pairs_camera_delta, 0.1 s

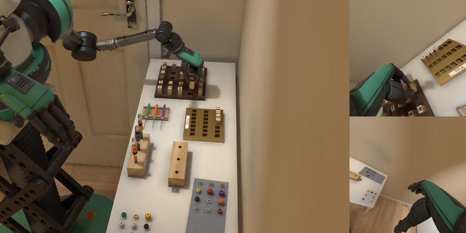R -254 24 812, 0 75 67, 95 21 -23, 96, tips 15 -12 123, 21 106 124, 4 106 125, -13 107 122, -28 104 102. L 67 -138 1576, 1 75 67, -99 -6 8, 3, tips 15 -34 124, 16 -60 125, 7 -44 67, -10 -40 59, -21 -40 54. Base. Camera 1036, 0 -75 -66

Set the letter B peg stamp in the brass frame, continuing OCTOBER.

R: position x=+1 y=+1 z=+0 thumb thumb_x=+0 thumb_y=+0 thumb_z=+0 | L: position x=+21 y=+22 z=-40 rotation rx=+0.0 ry=-0.1 rz=+0.1 grip=-2 thumb thumb_x=+1 thumb_y=-13 thumb_z=-4 index index_x=+2 index_y=+12 index_z=-4 middle middle_x=+0 middle_y=+0 middle_z=-2 ring ring_x=+0 ring_y=-1 ring_z=-1 little little_x=+0 little_y=+0 little_z=-1 | base forward=+0 left=+0 turn_left=+0.0
